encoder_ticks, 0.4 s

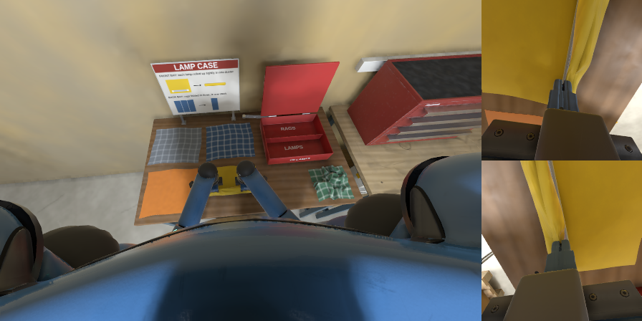R joints -31 -6 105 0 -99 -59, 353 -52 41, 0 0 -100, 100 0 0, 2. L joints -23 -8 107 0 -98 -67, 361 99 41, 0 0 -100, -100 0 0, 1. Torso joints 773. Base. Head -6 63. Camera 93 -6 859, 45 -5 -89, -10 -99 0
1699,1980,3240,2052,924,1374,2,1791,1953,3265,2048,928,1281,1,773,0,0,2048,1982,2764

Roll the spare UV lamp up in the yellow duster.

1701,1984,3235,2052,925,1371,16,1793,1957,3260,2048,929,1279,15,773,0,0,2048,1981,2764
